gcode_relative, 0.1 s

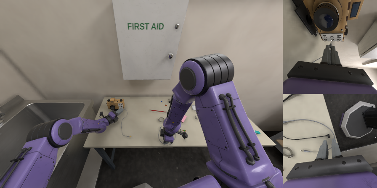R 351 -258 29, 0 0 -100, -91 40 0, 16. L 670 -6 62, 63 -76 -18, -8 -29 95, 6. Base. Head -16 41. Camera 130 -23 686, 73 -21 -65, -28 -96 0

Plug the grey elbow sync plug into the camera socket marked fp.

T2 G91 G1 X-0.3 Y-0.4 Z-3.2 A3.4 B-1.0 C-0.1 S0.4
